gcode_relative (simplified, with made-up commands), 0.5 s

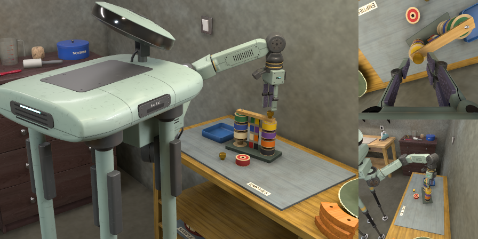R 750 -123 237, 0 0 -100, 57 82 0, 38. Base. Camera -832 -916 866, 73 58 -37, 62 -79 0

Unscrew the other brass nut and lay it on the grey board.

G91 G1 X0.0 Y-0.1 Z-28.9 A0.0 B0.0 C-4.8 S37.8
